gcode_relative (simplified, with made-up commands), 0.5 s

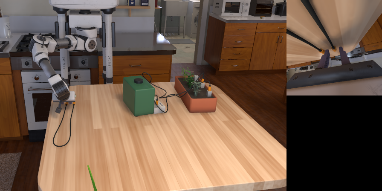R 634 -124 21, -75 6 -66, -8 -100 1, 31. Base. Camera 2193 -27 737, -90 19 -40, 19 98 4

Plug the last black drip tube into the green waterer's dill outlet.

G91 G1 X0.3 Y0.0 Z-6.8 A-0.1 B-0.3 C0.0 S0.3
